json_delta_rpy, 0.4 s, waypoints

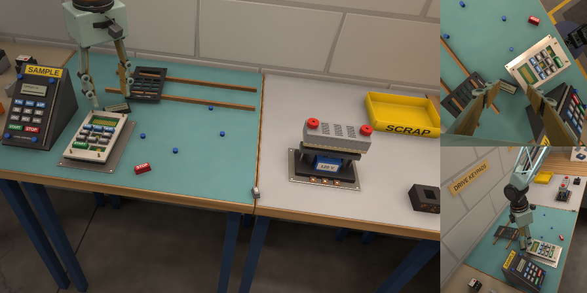R 708 -87 89, -2 0 -100, -73 68 2, 79. Camera -35 -448 669, 71 5 -70, 13 -99 6

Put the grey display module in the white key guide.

{"arm": {"position": {"x": 27.6, "y": 0.3, "z": -36.6}, "rotation": {"roll": -0.1, "pitch": -1.1, "yaw": -16.5}}}
